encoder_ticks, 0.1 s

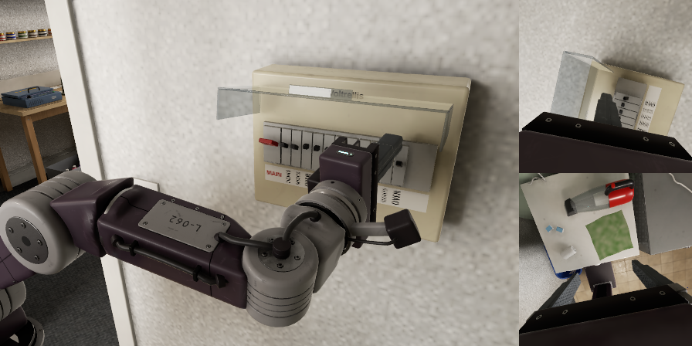R joints 0 31 65 0 85 0, 492 -186 1277, 0 0 -100, 0 -100 0, 110. L joints 6 44 54 -102 77 11, 581 490 1521, 16 97 17, 3 17 -99, 0. Torso joints 833. Camera 658 -21 1705, -43 81 -41, 89 46 -1
2048,2397,2783,2048,3011,2048,110,2114,2552,2663,883,2921,2179,0,833

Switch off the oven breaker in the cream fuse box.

2048,2396,2784,2048,3012,2048,110,2141,2599,2604,879,2887,2173,0,833
